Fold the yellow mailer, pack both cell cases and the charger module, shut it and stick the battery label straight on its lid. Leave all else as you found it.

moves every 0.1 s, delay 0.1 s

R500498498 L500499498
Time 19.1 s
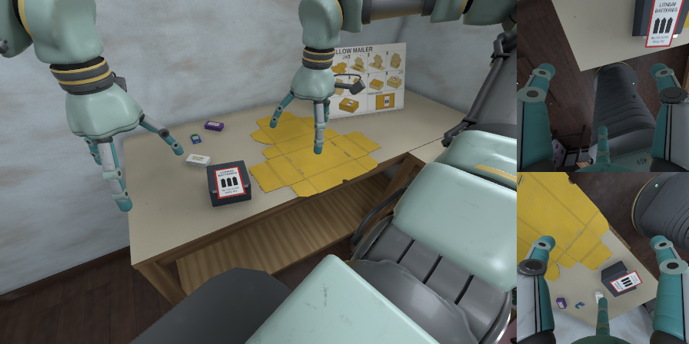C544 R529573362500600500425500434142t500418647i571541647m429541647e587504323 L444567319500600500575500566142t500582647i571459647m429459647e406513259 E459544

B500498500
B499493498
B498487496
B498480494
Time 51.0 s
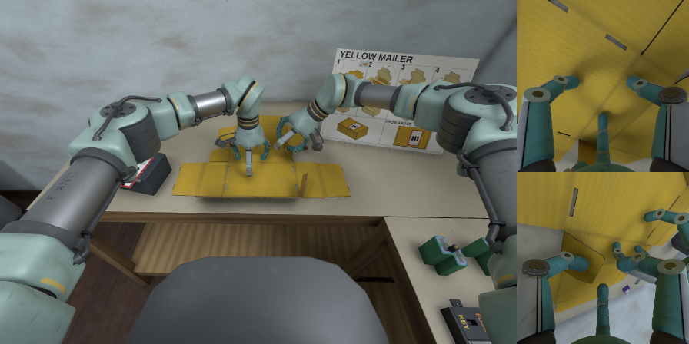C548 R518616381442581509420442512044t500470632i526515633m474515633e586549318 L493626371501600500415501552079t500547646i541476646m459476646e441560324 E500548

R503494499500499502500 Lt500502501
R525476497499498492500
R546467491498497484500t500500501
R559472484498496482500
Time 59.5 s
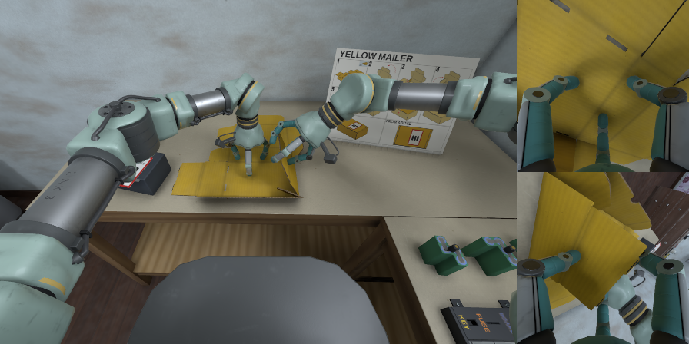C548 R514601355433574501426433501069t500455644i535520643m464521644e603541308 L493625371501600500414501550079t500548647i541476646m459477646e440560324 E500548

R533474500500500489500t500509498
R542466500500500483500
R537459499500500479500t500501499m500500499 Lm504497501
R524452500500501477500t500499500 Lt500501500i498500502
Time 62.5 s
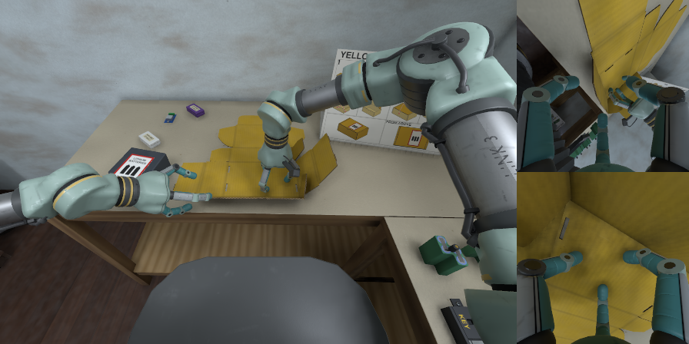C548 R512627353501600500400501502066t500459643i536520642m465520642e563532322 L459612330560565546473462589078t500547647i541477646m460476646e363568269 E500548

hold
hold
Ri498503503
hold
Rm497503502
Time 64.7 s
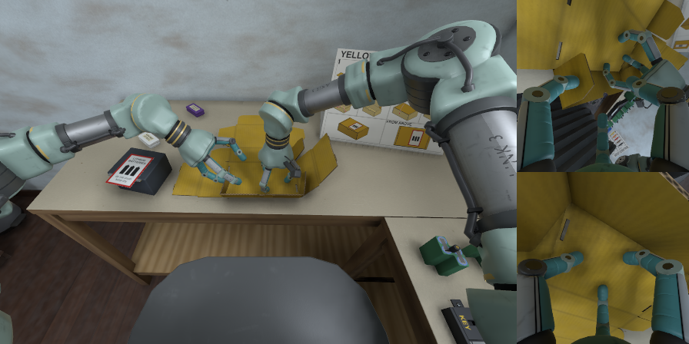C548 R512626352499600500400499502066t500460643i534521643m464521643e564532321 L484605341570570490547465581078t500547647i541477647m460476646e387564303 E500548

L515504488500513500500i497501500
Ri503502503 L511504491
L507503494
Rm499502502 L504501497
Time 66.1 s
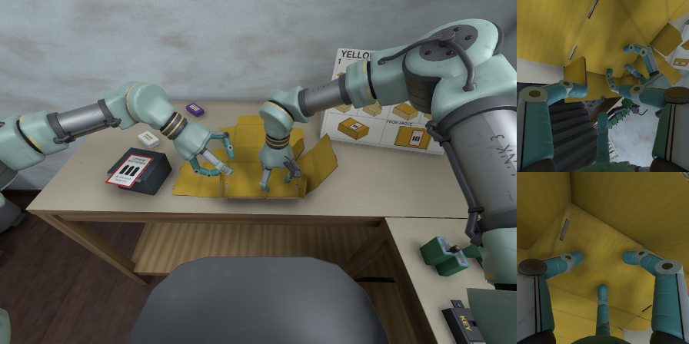C548 R512626352499600500400499502065t500460643i534521643m464521643e564531320 L479603344565576494538475589050t500533635i528484635m471483635e387559303 E500548

R514505499500499499500 L479492528479458518500t500505502i499501496m502501496
R519506500500498499500 L488499529479457514500t500505498i503498498
R523506501 L496505529480456510500t500505499i507496501m493496501
R525506502500498498500m500498500 L501510529480455508500t500500498i504497500m496498500
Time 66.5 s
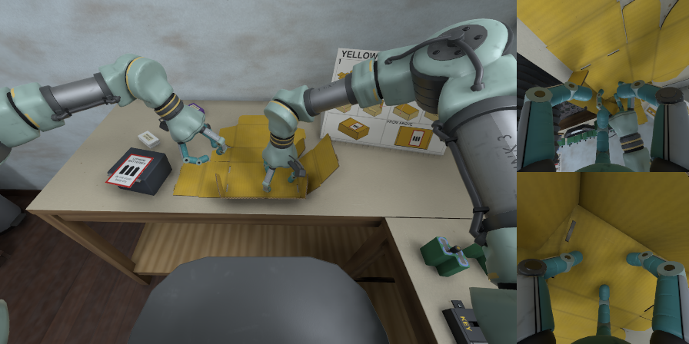C548 R515626352499600500400499501070t500459643i536527644m465523644e567531320 L470601355547588502488504599041t500531635i524487632m476486633e391550305 E500548

R525506502500498498500i502495501 L505512528481454506500t500499499e527498518
R523506502501498498500i501493501m499497500e512506499 L506513529481454506500i501499500e529498519
R520506502501498498500i500492500m498497500e513508499 L506513528481454505500
R515506501501498498500i499491500e510511500 L505514528482454505500
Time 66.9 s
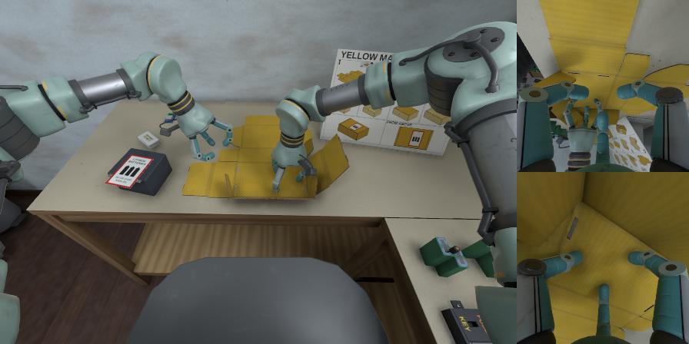C548 R522627353499600499400499499070t500459643i538528644m466522643e572531319 L471606365538592503440522577044t500530633i526485632m474485632e399549311 E500548

R511506500i498490500m498498500e505510501 L505516528482454504500
R504508498i498489500 L505520527483454504500
R501510498i498490500 L504527525484453503500
R501513498i497490500 L504535523487452503500
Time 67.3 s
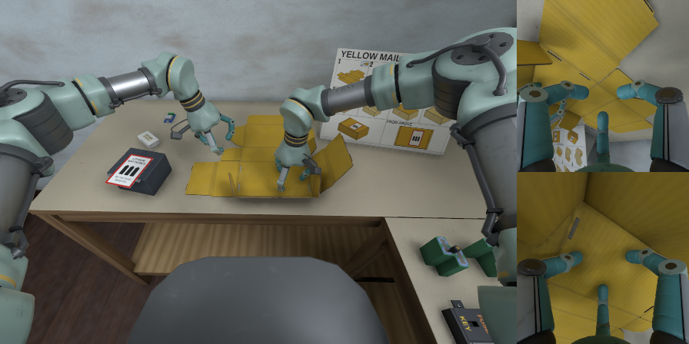C548 R523626354499600499400499498068t500459643i538523643m465521643e574533318 L472610373533594502412530536044t500530633i526485632m474485632e409550316 E500548

R502515498m498499501 L503536519490459502500
Rt500501501m498500501 L502525512494473501500
Rt500502501i496495501
Ri496496502
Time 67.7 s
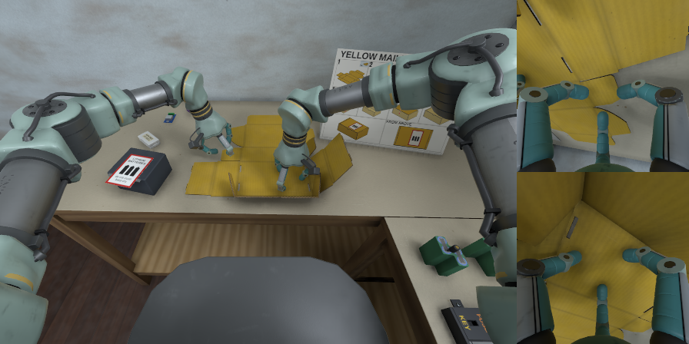C548 R523627354500600500400500498067t500457643i538518642m465519642e574533319 L472622381529596504405529486044t500530633i526485632m474485632e417556320 E500548

Rt500503501m498501502
Ri495497502
R503514498m498502502
R503510498t500503500i495498501 L500502498
R503506498t500504500i494499501 L500504496500499500500
R505505499500498500500m498502501 L499507495
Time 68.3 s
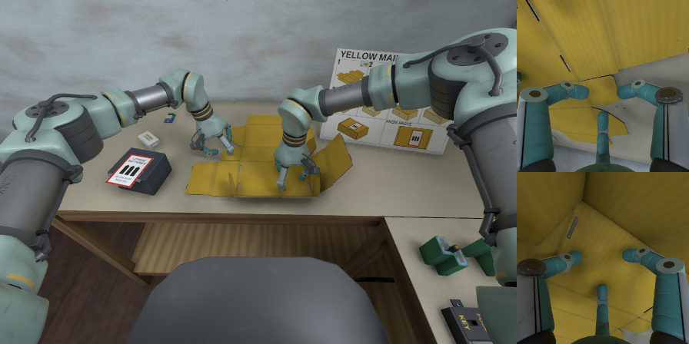C548 R523626354500600500400500498067t500458643i538518643m465519643e573533319 L472622381529596505406529485044t500530633i526485632m474485632e417557320 E500548

R507505500500495500500i494499501m498502501 L500507495
R508505502500492499500i494498501 L500506496
R509505503501491499500i495498501 L500506497
R507506502501495499500t500499500 L501506498
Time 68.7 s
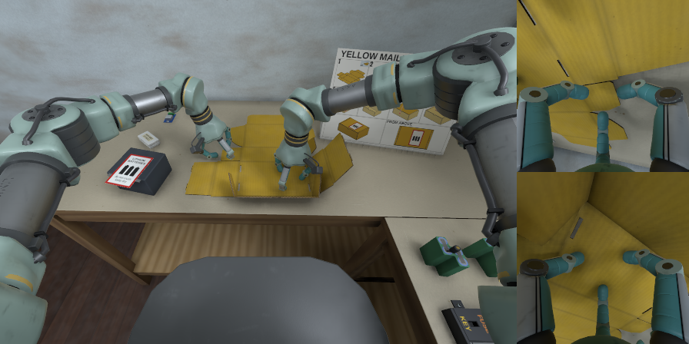C548 R524626354500600499400499494064t500462643i535521643m464521643e575533318 L472625379529596505406529484044t500530633i526485632m474485632e415558319 E500548

R504508500501500499500t500498500 L501506499
R502511499500503499500 L502505499
R501514498500504499500t500498500i497495500m498499501 L501505500
R502515498t500498500i498496500
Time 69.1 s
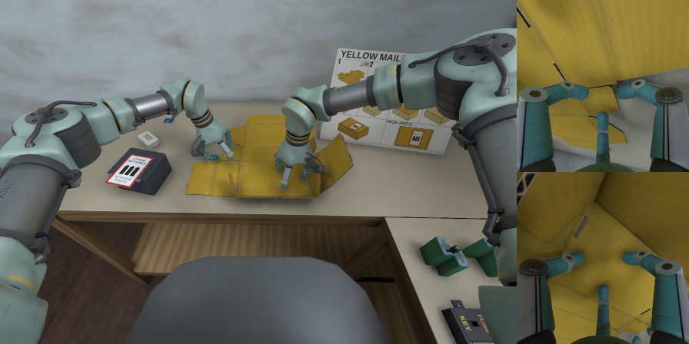C548 R525626354499600499400499491065t500461643i534521643m465522643e575533319 L472627379529596505406529484044t500530633i526485632m474485632e416559319 E500548

L501502500
Rt500498501
Ri497499501m497499502
hold
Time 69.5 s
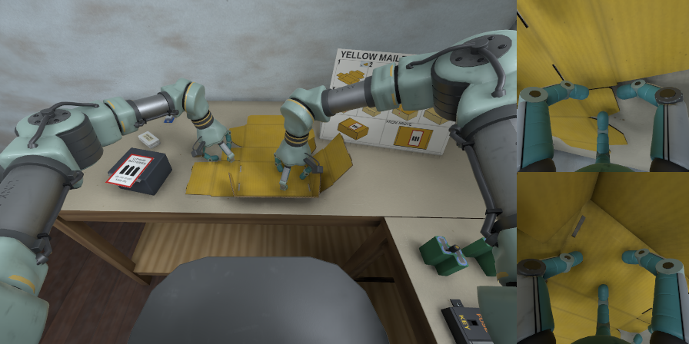C548 R524627355499600500400500493065t500459642i535519642m465521643e575534319 L472628380528596505406529484044t500530633i526485632m474485632e416560319 E500548

Ri497499502
Ri498500502m496499502 L502501502500501500500
R503515497 L504500506500504500500
R502516497 L507499508500505500500
R501516497i498501502 L509499507
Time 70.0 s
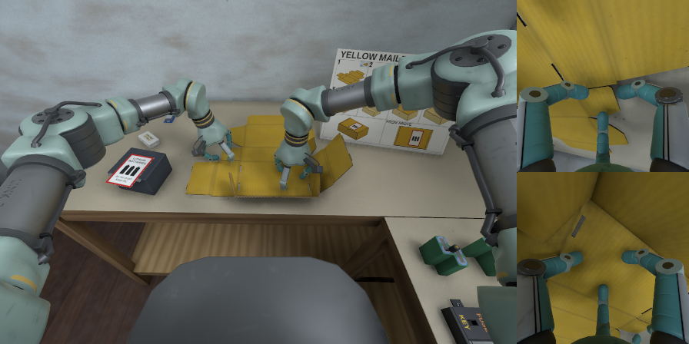C548 R524627355500600500400500492065t500459643i535519642m465521643e575534319 L472628380528596505405529485044t500530633i526485632m474485632e417560320 E500548

R501517497 L508499504
R500517497i498502502 L506499501
Rt500500502i498503503 L505500500t500499499
Rm495501503 L504500500
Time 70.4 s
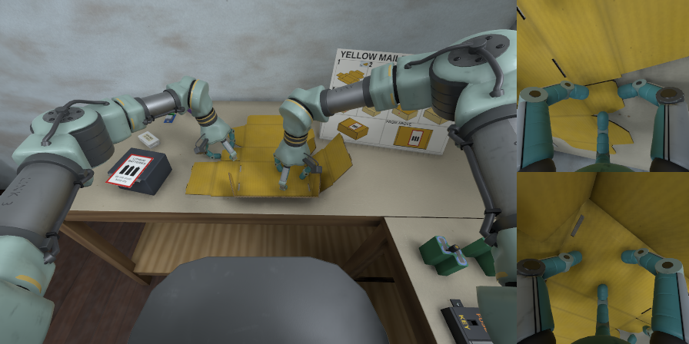C548 R524627355500600500400500492065t500458643i535517642m465519643e574534320 L474627382528596504405528488045t500532633i526485632m474485632e421560321 E500548

Rt500502502i499505503
Rt500502501i499506503 Lt500497499
Ri499507502m495502502 Lt500496499
Rt500503500
Ri499508502m494503502 Lt500495499
Rt500503500i499508502 L504499500
Rt500503500i500509503 L505498500t500495499
Rt500503500 L506497500t500494499
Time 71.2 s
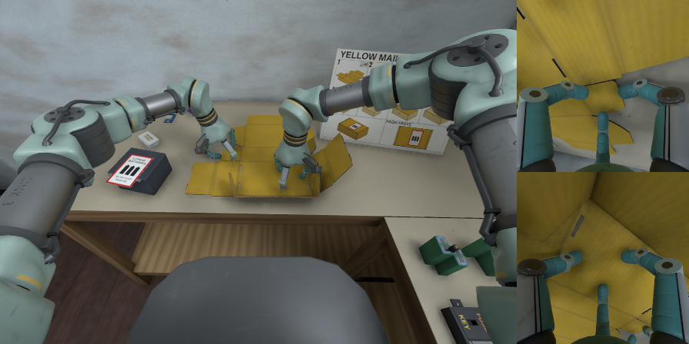C548 R524626355500600500400500493065t500458643i535518643m465520643e574533320 L474627382528596504405528488045t500532633i526485632m474485632e421560321 E500548

Ri500510503m494503502 L506495500
Rt500504500 L506493500500501499500t500493498
Ri500510503m493503502 L506491499
Ri500511503 L507489499t500492497
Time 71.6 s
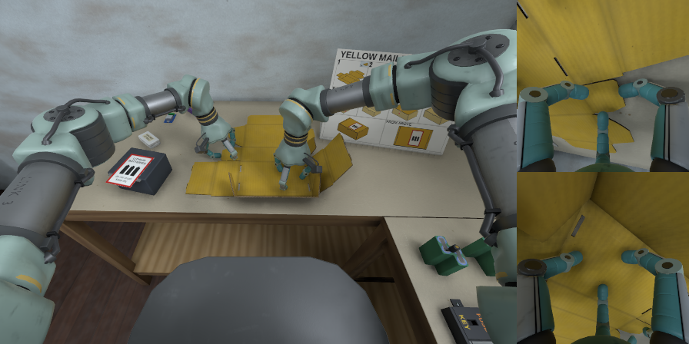C548 R524626355500600500400500493065t500459643i535518643m465520643e574533320 L475627382528596504405528488046t500533634i526485632m474485632e421559321 E500548

L508487499t500491496
Ri501511503 L509486499
Ri501512503 L511484499t500491496
R501517497m493503503 L514484499t500491497
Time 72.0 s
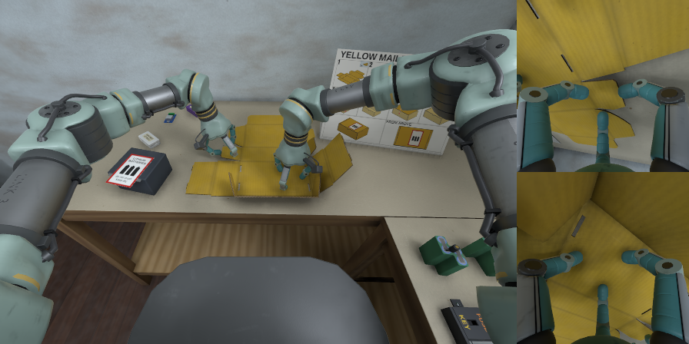C548 R524627355500600500400500492065t500459643i535519643m465520643e574534320 L475623382528596504405528488045t500532633i526485632m474485632e421557321 E500548

Rt500504500 L516484499
R501517497i502513503 L517486499
R502516497 L518488500t500496500
L516491500t500498502
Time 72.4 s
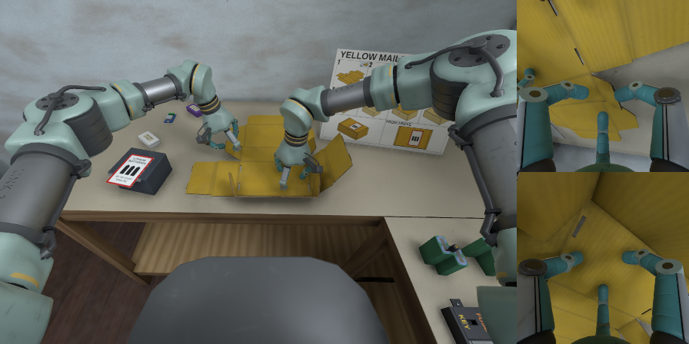C548 R524627355500600500400500492065t500460643i535520643m465521643e574534320 L478617382528596504405529488041t500525629i526485632m474485632e423554322 E500548

Rm492502503 L512494500t500501503
Rt500502500m492501503 L501500500t500502504
Ri503511503 L489507500t500504504
Rm492500503 L479515500t500505504
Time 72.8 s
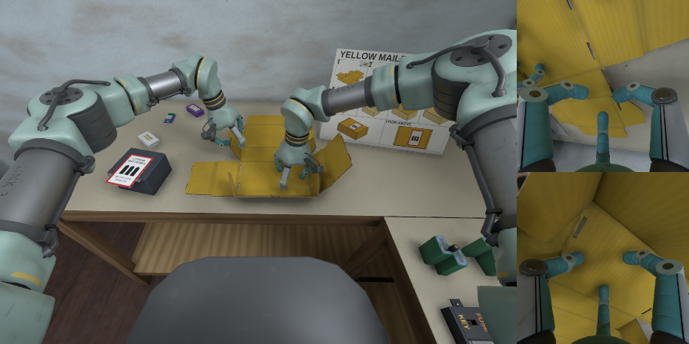C548 R524626355500600500400500492065t500461643i534521643m465522643e574534319 L482614382529596504405529489040t500524630i526485632m474485632e425552322 E500548

Rt500501500m492499502 L476522500t500505503
Ri504511503 L478527500t500504502
L482528500
Rm492499502 L487521500t500501499
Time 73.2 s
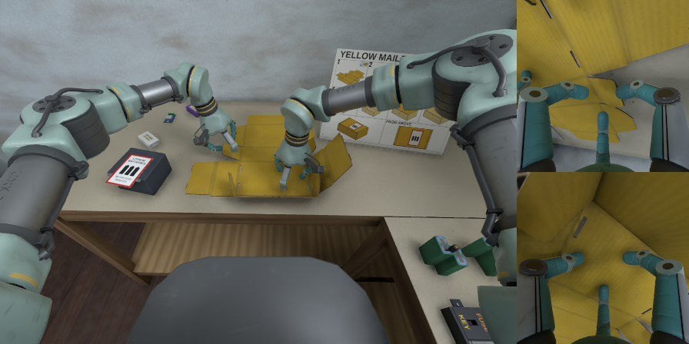C548 R524626355499600500400499492065t500461643i534521643m465522643e575533319 L476619382529596504405529489043t500528633i526485632m474485632e420556321 E500548

Rt500500499i505511503m492498502 L493512500
hold
Rt500500499
Rt500500501m492498503
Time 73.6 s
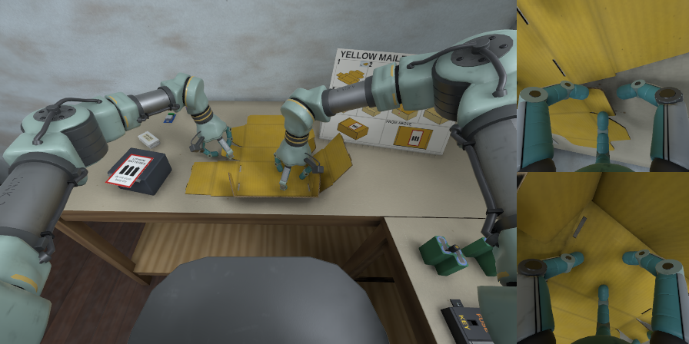C548 R524627355499600500400499492065t500461642i534521643m464522643e575534319 L472625382529596504405529489044t500530633i526485632m474485632e418559320 E500548

Rt500500501i506512504
R502516497500501498500
hold
Ri507512504 L500500500
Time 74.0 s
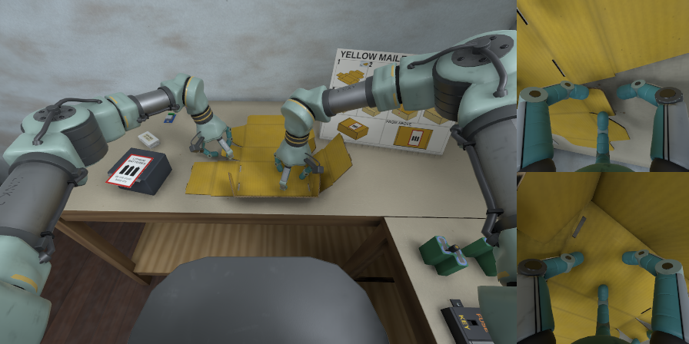C548 R524627355499600500400499492064t500461642i534520643m464521643e575534319 L472625382529596504405529489044t500530633i526485632m474485632e418559320 E500548

hold
Rt500499501i508512504
Rm492498502
Ri509512503
Ri509513503 L500500500
Rm492497502
Ri510513503 L504501501500500499500
L514501504501500495500
L522501505501500493500
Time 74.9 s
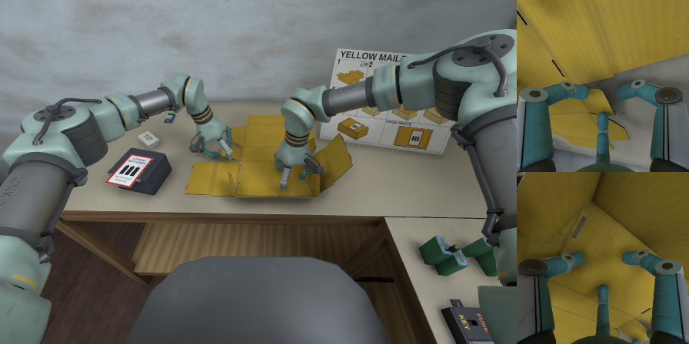C548 R524626355499600501400499492064t500461643i534520643m464521643e575533319 L472626382529596504405529489044t500530633i526485632m474485632e418559320 E500548

Ri511513503m493497502 L524501504
Rt500498501 L521497502
L517490500
Ri512513503 L515482500500500498500
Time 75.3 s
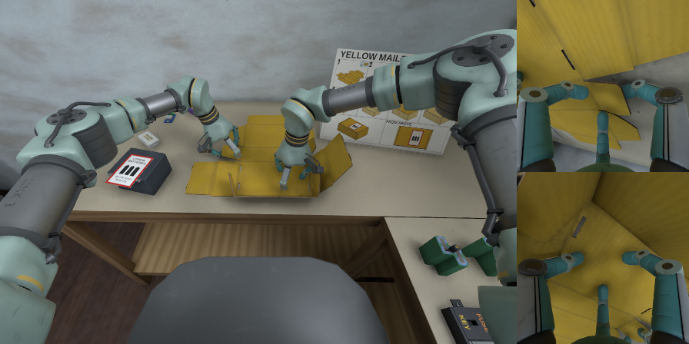C548 R524626355499600501400499492064t500461643i534520643m464521643e575533319 L478626383535594505407535489044t500530633i526485632m474485632e422561321 E500548

Ri512514503 L516477500500500496500
L519477500501500493500
Rm493496502 L523480500501500490500
Ri513514504 L525484499502500488500
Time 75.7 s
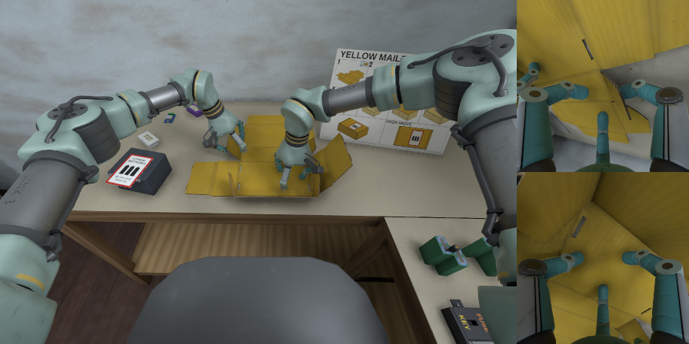C548 R524626355499600501400499492064t500461643i534520643m464521643e575533319 L484619383538592505408539489044t500531633i526485632m474485632e423559322 E500548

L526490499501500487500
Ri514514503 L527495499502500486500
L526501499502500485500t500498499
Rt500497501i514515503 L524506499502500486500
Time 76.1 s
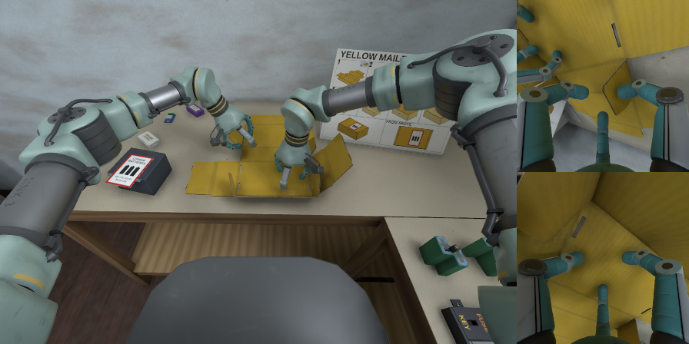C548 R524626355499600500400499492064t500460643i534520643m464521643e575533319 L493615383551586507415551490045t500531633i526485632m474485632e423561321 E500548

Ri515515503 L518509500501500487500
L505501499501500494500t500499500
L483482498499501504500
R502516497 L460468494499503514500
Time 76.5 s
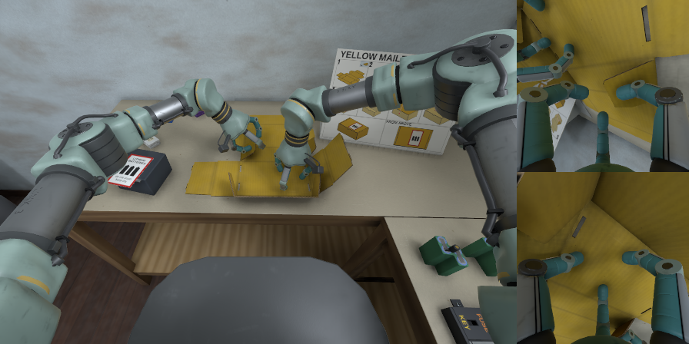C548 R524626355499600501400499492064t500460643i534520643m464521643e575533319 L500617382563578508423563491043t500529632i526485632m474485632e423568320 E500548

Ri515515503 L443468488498504518500
Rm492496501 L435480480498504519500t500501500
Ri512512503 L433493472498501517500
Rm493497501 L435504465498498515500
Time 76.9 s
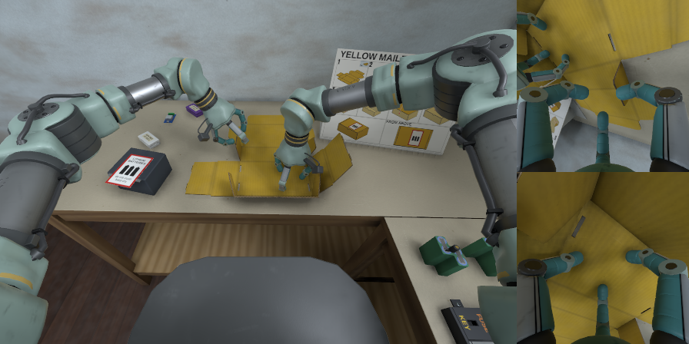C548 R524626355499600500400499492069t500460643i539524643m464520643e575533319 L483608379549587505413549493043t500529632i526485632m474485632e414556319 E500548

Ri508509503 L439513458498494512500
Ri506507503 L445520454498491510500
Ri503505503m497499501 L450525453498489508500
Ri500503503 L459530460498490507500
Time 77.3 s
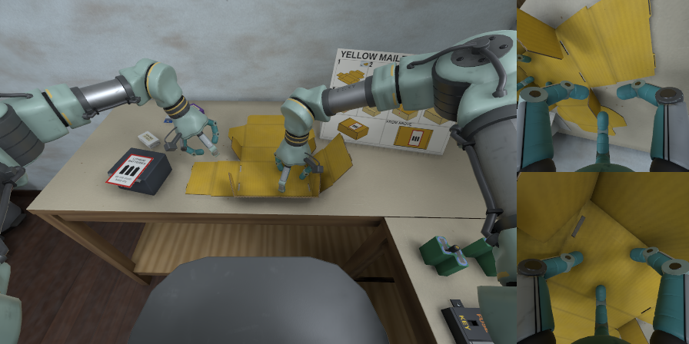C548 R524626355499600499400499492074t500460643i544527644m461518643e575534319 L462611366535594506407535488044t500530632i526485632m474485632e396552310 E500548

Ri497501503 L473536473
Ri494499503m499500502 L487537486499497503500
Rt500499501i492498503m500500502 L496531495
Rt500501500i498500504m504502501 L499521499
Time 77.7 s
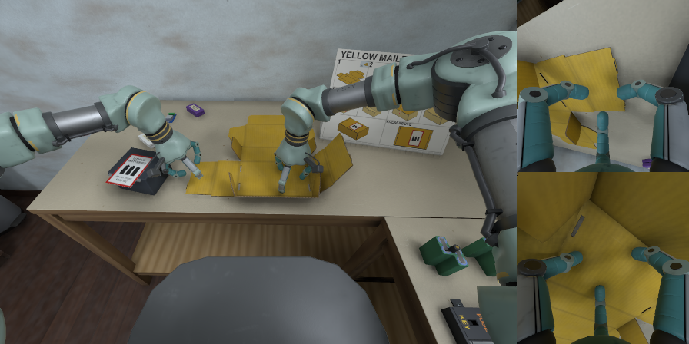C548 R524626355499600499400499492076t500459643i546528644m460517643e575534319 L451622356529596507407530479044t500530632i526485632m474485632e386557302 E500548

Rt500508499i489493502m513498498 L500511500
Rt500514497i480488500m521494495 L501504500
Rt500517495i474484497m525491492
Rt500511497i477485498m514494495 Lt500500501
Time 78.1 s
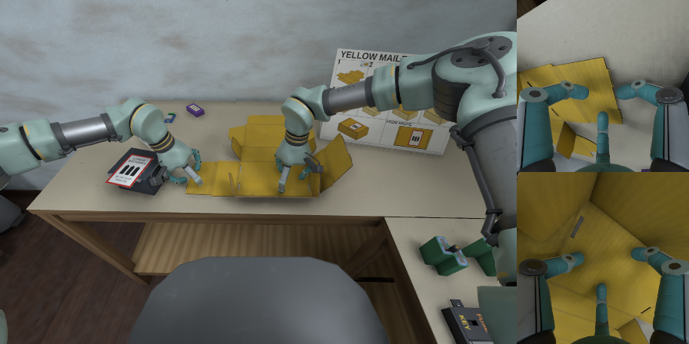C548 R524626354498600498400498493066t500464642i544527644m470516642e575534319 L450628356528596507407529479044t500530632i526485632m474485632e386559302 E500548

Rt500499500i485490501m500501500
Rt500486502i494495499m482510505 Lt500501501
Rt500485504i494495500m482510506
Rt500485504i492494500
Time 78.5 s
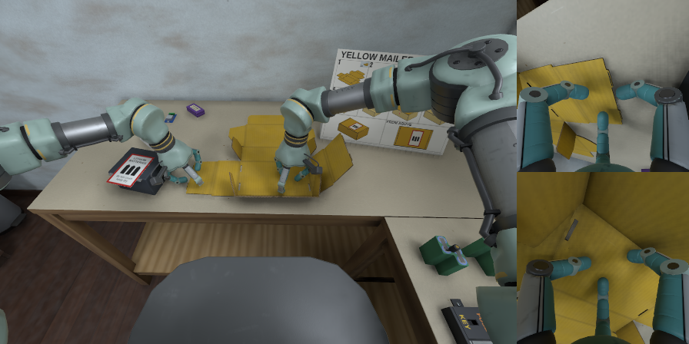C548 R523627353498600496400497493051t500471639i540524642m478513639e575535320 L450628356528596507407529479043t500529632i526485632m474485632e386559302 E500548

Rt500486505i490493501m488506504
R505514499t500485504i489492501m487507504 L503500501t500502501
R503516496t500485504i487491501m487507504 L505499503
R502517495t500485503i486491501m487507503 L507499504
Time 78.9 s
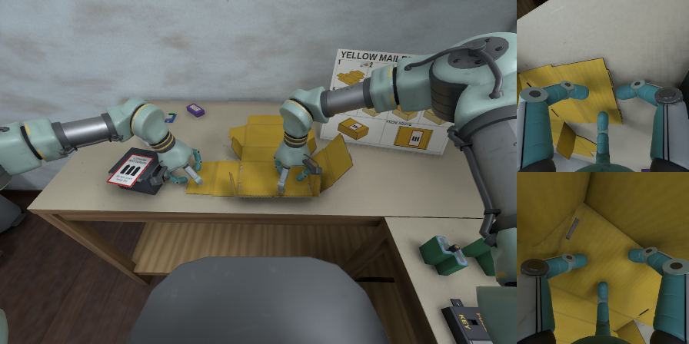C548 R523627354499600498400499493062t500465641i542524642m471517641e575534320 L450628356528596507407529479044t500529632i526485632m474485632e386559303 E500548

R502517496i486491501m488508503 L509499505
R502518497t500490502i486492501m489509503 L508500504
R502518499i486492501m490509503 L507500502
Rt500494502i486493501m491509503 Lt500499500
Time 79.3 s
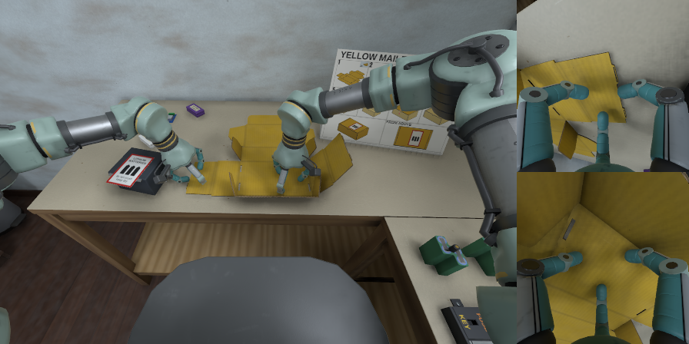C548 R522627353499600499400499493067t500459642i539521642m464518642e574534320 L452627357528596507407529479045t500532633i526485632m474485632e388559304 E500548

Ri486494501m492510503 L504501501t500497499
R504519500t500497502i485495501
Rt500498502m494509503 Lt500496499
Rm495509503 Lt500495499
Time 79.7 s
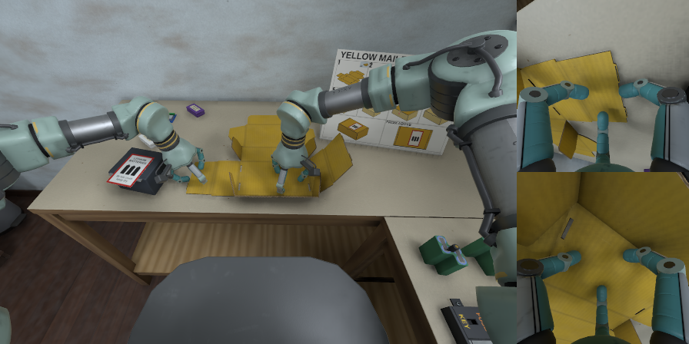C548 R522627353499600500400499493070t500457642i538519643m461521643e574534320 L453627358528596507407528478046t500533633i526485632m474485632e388559305 E500548

Rt500499502i484496500
Rt500500501i484497500m497507503 Lt500494498
Rm498505503 L504499501
Rt500500501i491499500m500504502 L504498501t500493498
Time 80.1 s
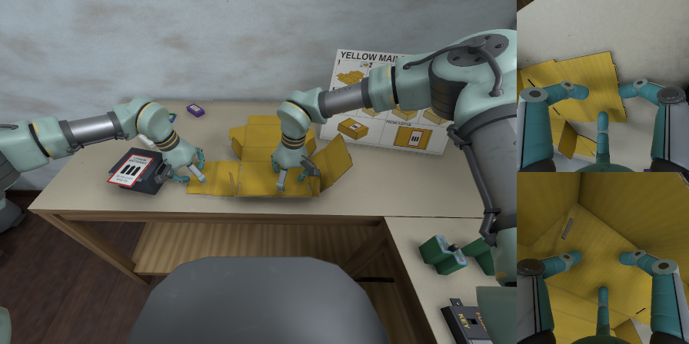C548 R522627353499600501400499493067t500457643i530517643m460524643e574534320 L453628358527596507407528478046t500532633i526485632m474485632e388560305 E500548

Rt500501501i495501500m501502502 L505496501
Ri498502501 L505494501t500493498
Ri501503502m502500503 L506491501t500492498
Rt500501501i504504502m502499503 L506489501
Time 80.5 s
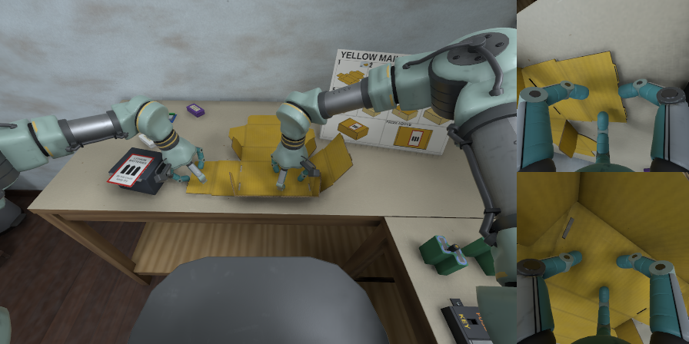C548 R522627353500600502400500494063t500458643i525516642m461525643e574533320 L453627358528596507407528478045t500532633i526485632m474485632e388559305 E500548

Rt500502502i506504503m502498503 L507486501
Rt500502501i508505502 L508484501t500491496
Rt500502501i510506502m502497502 L511482501
R505519497t500502501i512506503m502496502 L513482501t500490496
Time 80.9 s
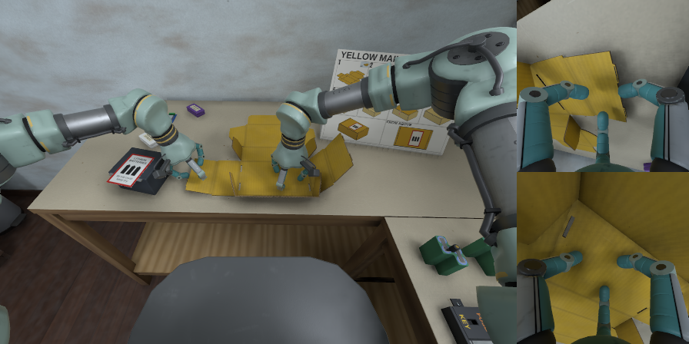C548 R522627354500600503400501494062t500459643i526517642m463525643e574533320 L453622357528596507407528478045t500532633i526485632m474485632e388557305 E500548

Rt500502501i513507503m502495502 L515481501
R506519496i514507503m502494502 L517482501
Rt500503501i515507503m502493502 L519483501
R506518496i515507503m502492502 L520485500
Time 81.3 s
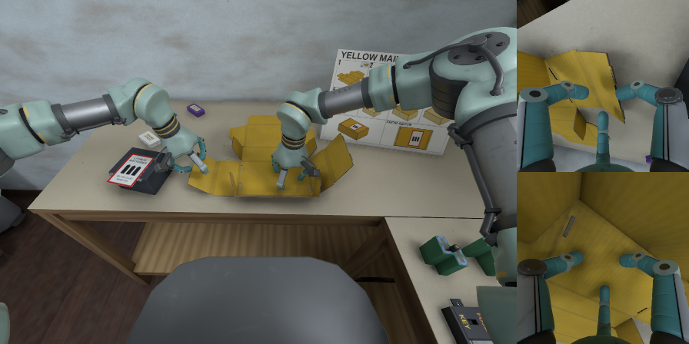C548 R523627354500600503400501493064t500459643i529519642m463525644e574533320 L456617357527596507407528478043t500528631i526485632m474485632e390554306 E500548

R507518496i516506503m503491501 L515488500t500503501
Ri515505503 L508491499t500506502
Ri515504503m504489501 L495499499t500507502
Rt500499500m503489500 L483508499t500504502
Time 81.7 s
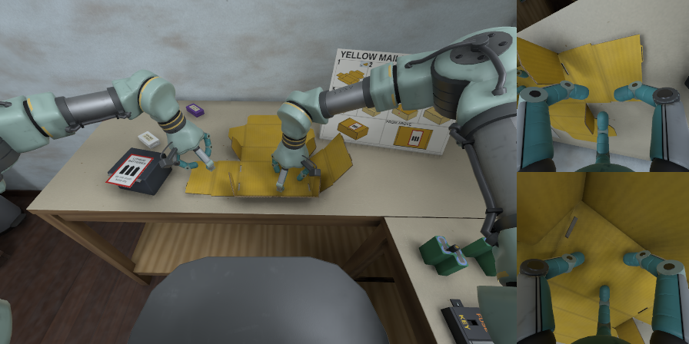C548 R522626354500600502400500493066t500462643i534522642m463524644e574533319 L461613357528596507407529479042t500527631i526485632m474485632e392552307 E500548

Ri514503503m503490500 L475517499
Ri513502503m503491500 L475521499
Rt500499501i512502504 L483516499
Rt500499501i510502504
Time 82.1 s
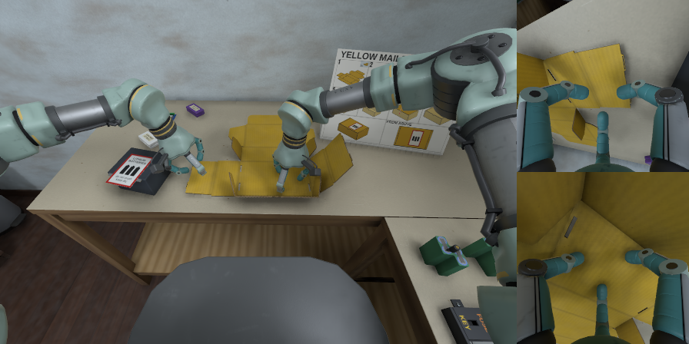C548 R523627353499600501400499493066t500461642i538522642m464519643e575533319 L454617356528596507407529479044t500530633i526485632m474485632e388554304 E500548

Rt500499501i509501504m502496501
Ri507501504m502497501 L501500500
Rt500498501i505500504m502498501
Ri503500504m502499501
